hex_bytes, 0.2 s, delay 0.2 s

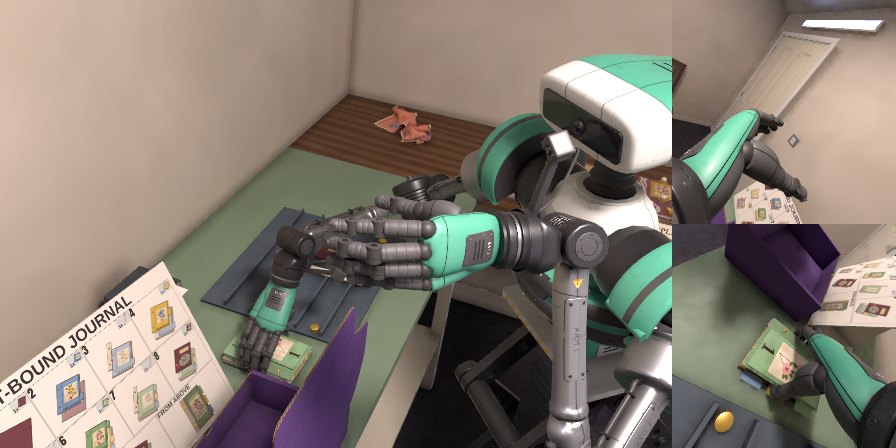R -59 955 970, 1 98 18, -38 17 -91, 96, tips 14 21 127, 21 132 105, 5 131 108, -13 131 104, -30 124 84. L 51 370 564, -89 11 44, 45 22 86, 96, tips 15 12 123, 21 -106 124, 4 -106 125, -13 -107 122, -28 -104 102. Base. Camera 979, 3 56 83, 100 -6 0

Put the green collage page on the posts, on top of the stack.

80E80380380080080027F800800800800800800800800800800800800800800800800800800800800800000800800800800800800800800800800800800800800800800800800
